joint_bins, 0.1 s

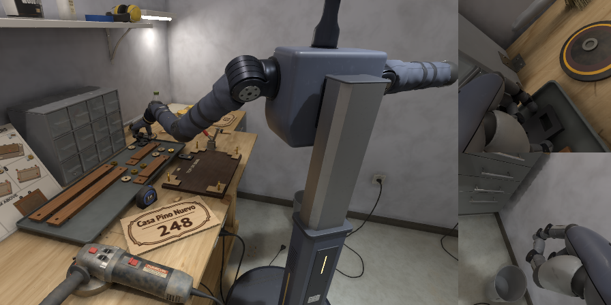R joints 24 93 -48 113 68 -31 22, 451 -426 136, 0 0 -100, 98 20 0, 0, tips 33 78 94, 29 109 122, 5 40 64, -10 38 59, -22 37 54. L joints 37 30 -2 54 0 -65 43, 630 555 38, 0 1 -100, -59 -81 -1, 27, tips 15 -18 124, 15 -76 125, 7 -44 74, -10 -40 66, -21 -39 60. Torso joints 829. Base. Camera -638 480 586, 86 -26 -45, -27 -96 4

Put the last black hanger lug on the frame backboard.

128 128 128 128 128 128 128 0 128 128 128 128 128 128 128 128 128 128 128 128 128 128 128 128 128 128 128 128 128 128 53 128 122 128 128 134 128 128 128 128 128 128 128 128 128 128 128 128 128 128
